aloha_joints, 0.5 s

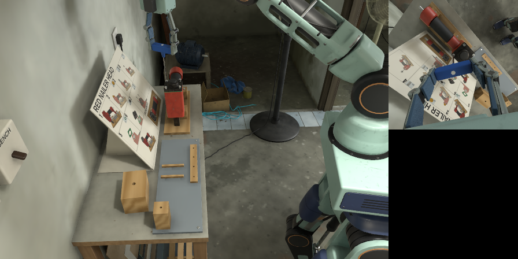R joints 18 54 -30 43 24 87 70, 606 -316 330, 0 0 -100, -95 30 0, 75. Torso joints 437. Base. Camera 293 633 783, 17 -75 -64, -98 -19 -4
[0.308, 0.947, -0.530, 0.757, 0.424, 1.512, 1.216, 0.54, 0.437, 0.000, 0.000, 0.000]

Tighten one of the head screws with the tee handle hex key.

[0.377, 0.929, -0.335, 0.743, 0.268, 1.498, 0.145, 0.47, 0.437, 0.000, 0.000, 0.000]
